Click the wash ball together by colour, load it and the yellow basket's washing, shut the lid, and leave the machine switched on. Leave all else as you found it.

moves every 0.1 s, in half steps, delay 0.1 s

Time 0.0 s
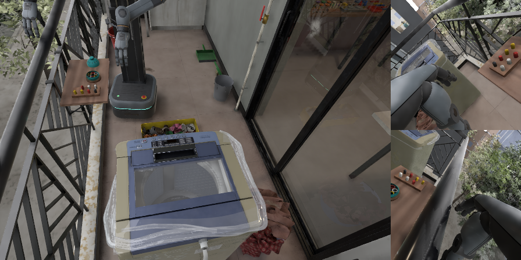C551 R294681560500600500502500400096t517487622i529606624m506607625r482607621e280658669 L411697532500600500497500600096t517513622i529394623m506393625r482393621e477625615

hold
R500494500 L500494500
R500482500e500482500 L500482500e500482500
R500466500e500464500 L500466500e500464500
R500454500e500456500 L500454502e500456500
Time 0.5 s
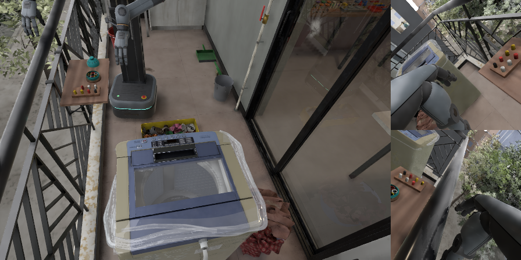C551 R294677560500600500502500400096t517487622i529606624m506607625r482607621e280654669 L411693532500600500497500600096t517513622i529394623m506393625r482393621e477621614

R500446502e498456498 L500448502e502454500
R500450502e498458498 L500450500e502456500
R500460500e500460500 L500458500e500460500
R500462500e500460500 L500462500e500460500
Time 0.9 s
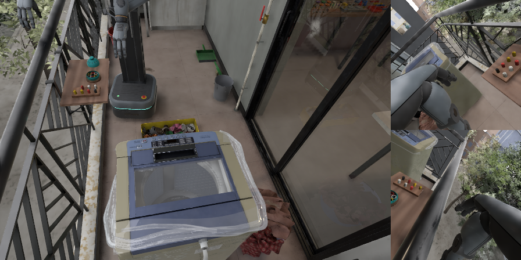C551 R294666561500600500502500400096t517487622i529606624m506607625r482607621e279645669 L411683532500600500497500600096t517513622i529394623m506393625r482393621e477611615

R500464500e500460502 L500464500e498462500
R500476500e502464504 L500474500e496468500
L500490500
hold
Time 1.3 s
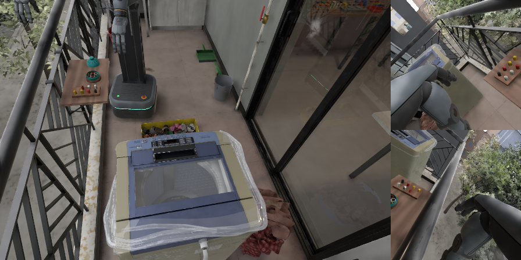C551 R294661560500600500502500400096t517487622i529606623m506607625r482607621e280638669 L411677532500600500497500600096t517513622i529394623m506393625r482393621e476605615

R500500500
hold
hold
B499500501
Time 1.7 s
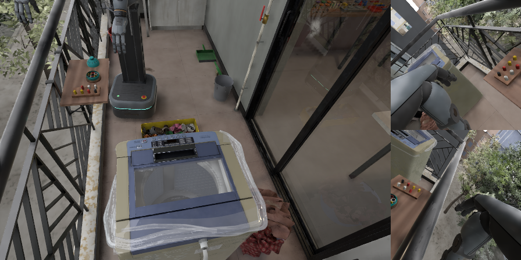C551 R294661560500600500502500400096t517487622i529606623m506607625r482607621e280638669 L411678532500600500497500600096t517513622i529394623m506393625r482393621e477605615

B493500503
B483500508
B473500513
B463499518
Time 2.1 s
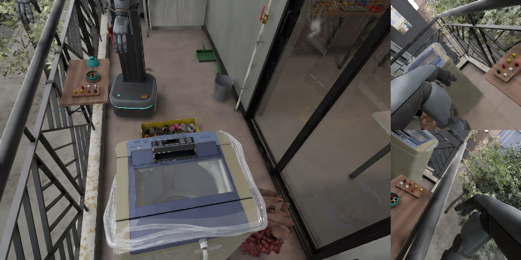C551 R296662564500600501504501400096t517487622i529606623m506607625r482607621e280638674 L414678538500600501495499600096t517513622i529394623m506393625r482393621e478605623

B454499522
R502494508 L502496508 B446499525
L502496506 B441499526
B437498528
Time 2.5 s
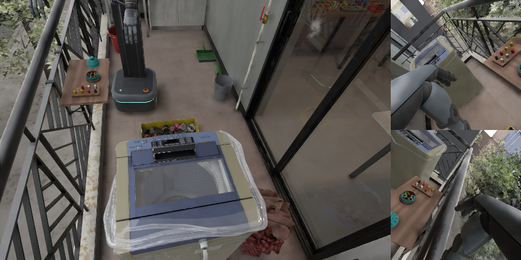C551 R304661582500600500511500401096t517487622i529606623m506607625r482607621e280638690 L423677565500600500488500599096t517513622i529394623m506393625r482393621e481605653

B434498530
B433498530
B434498528
R500500500 B436498528
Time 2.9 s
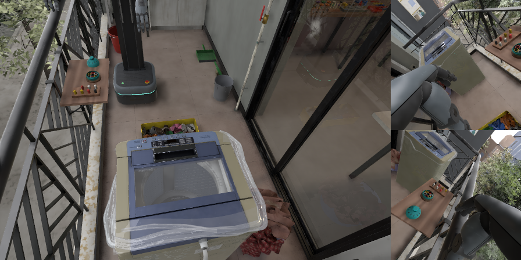C551 R312661605500600500520500402096t517487622i529606623m506607625r482607621e278638709 L433677599500600500479500598096t517513622i529394623m506393625r482393621e482605692

B440498526
B446499524
R499502496 B454499520
B462499517
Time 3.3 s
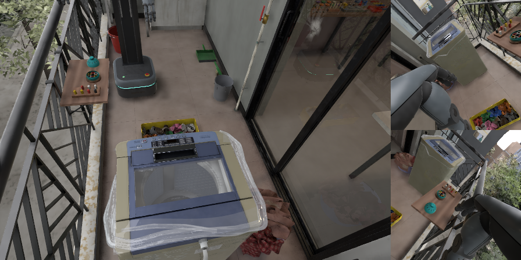C551 R317661625500600500527500404096t517487622i529606623m506607625r482607621e275638726 L437677628500600500472500596096t517513622i529394623m506393625r482393621e480605724

R499504494 L499504494 B470499513
B481500507
B492500502
B504500506
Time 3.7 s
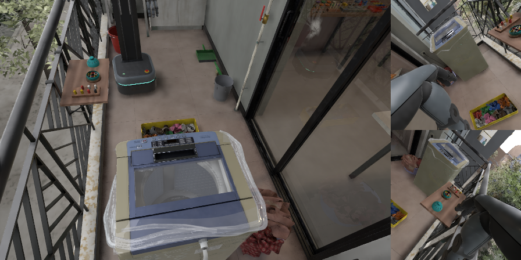C551 R318661633500600500530500405096t517487622i529606623m506607625r482607621e273638732 L438677639500600500469500595096t517513622i529394623m506393625r482393621e478605736

B518500516
B532501530
L508506492 B543502543
R513502491 B551502550
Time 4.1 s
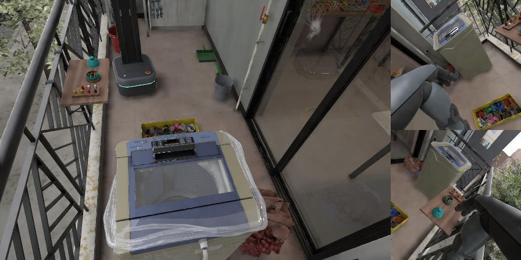C551 R328661621500600500535500406096t517487622i529606623m506607625r482607621e278638722 L448677634501600500464500593096t517513622i529394623m506393625r482393621e482605733

B557503551
L504502499 B557503551
B553503548
B547502540
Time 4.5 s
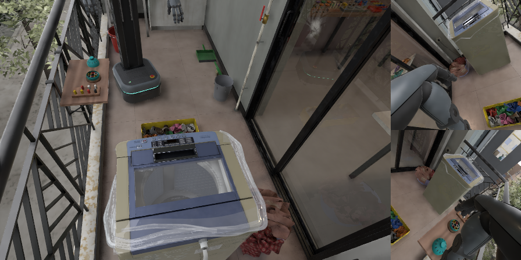C551 R369661591500600500551501414096t517487622i529606623m506607625r482607621e302638679 L484678625500600501448499585096t517513622i529394623m506393625r482393621e499605730

B536501530
R494496508 B524501520
R492496507 L493494505 B510500510
R489496508 B508500507
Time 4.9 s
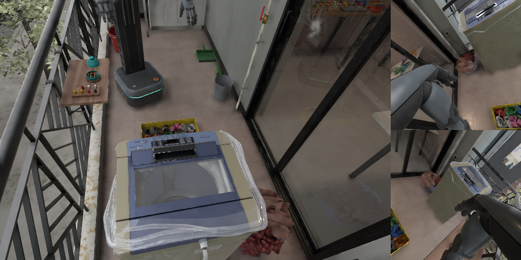C551 R385661581499600501557501418096t517487622i529606623m506607625r482607621e312638664 L498678623499600501442499582096t517513622i529394623m506393625r482393621e506605729

B518501515
B533501530
R516506489 B544502541
L520516487 B553503548
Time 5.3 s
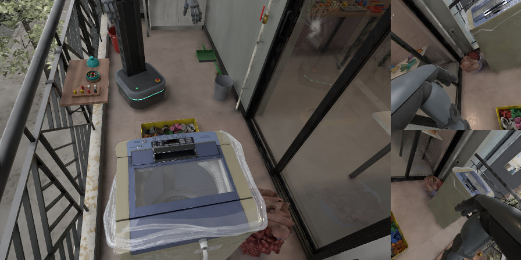C551 R397660576501600499562499421096t517487622i529606623m506607625r482607621e319638656 L507676624501600499437501578096t517513622i529394623m506393625r482393621e511605728

B557503552
B556503549
B552502545
B544502539
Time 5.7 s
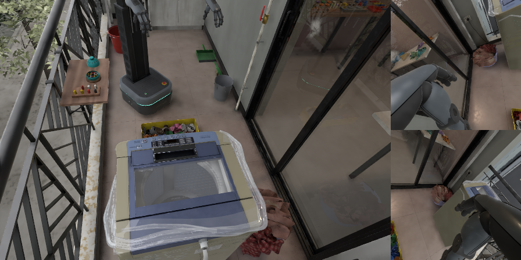C551 R441662559499600500573501432096t517487622i529606623m506607625r482607621e348638628 L542678624499600501426499567096t517513622i529394623m506393625r482393621e525605729

B534501530
B521501519
R494498500 L494498500
hold
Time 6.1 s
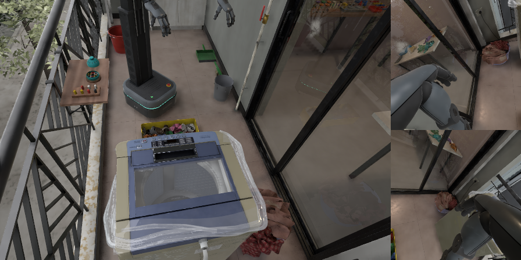C551 R463662554499600500579501438096t517487622i529606623m506607625r482607621e368638613 L558678627499600500421499561096t517513622i529394623m506393625r482393621e534605731

hold
hold
hold
hold
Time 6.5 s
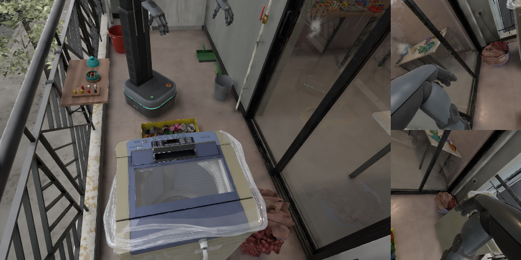C551 R459661555500600500578500438096t517487622i529606623m506607625r482607621e367638613 L555677628500600500421500561096t517513622i529394623m506393625r482393621e534605730

hold
hold
hold
hold
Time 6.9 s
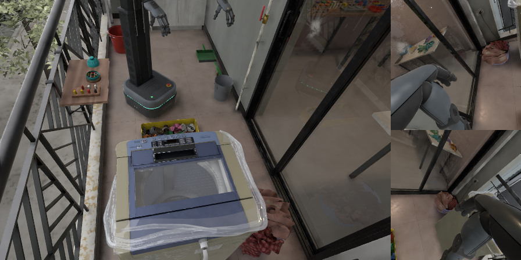C551 R461661554499600500578500438096t517487622i529606623m506607625r482607621e367638613 L557678627500600500421500561096t517513622i529394623m506393625r482393621e534605730

E497500
E481497
E452493
E417489
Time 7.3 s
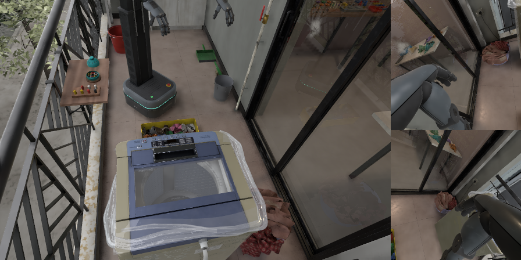C551 R461661554500600500578500438096t517487622i529606623m506607625r482607621e367638613 L557678628500600500421500561096t517513622i529394623m506393625r482393621e534605731

E387485
E368482
E365481
E375483
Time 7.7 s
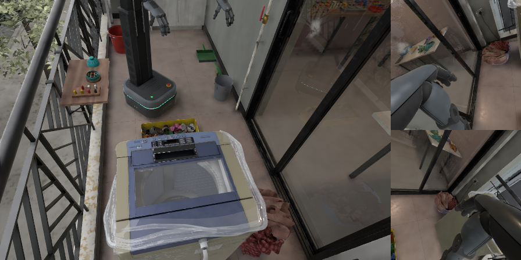C551 R460661555500600500578500438096t517487622i529606623m506607625r482607621e367638613 L556677628500600500421500561096t517513622i529394623m506393625r482393621e534605731

E399486
E433491
hold
hold
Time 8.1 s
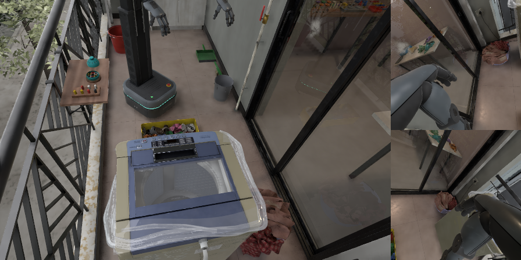C551 R461661554500600500578500438096t517487622i529606623m506607625r482607621e367638613 L557677628500600500421500561096t517513622i529394623m506393625r482393621e534605730

hold
hold
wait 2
R490522500502508500500t500501500i500499500m500499500r500499500
R479548497502516502500t500506502i499494501m500493500r501493500
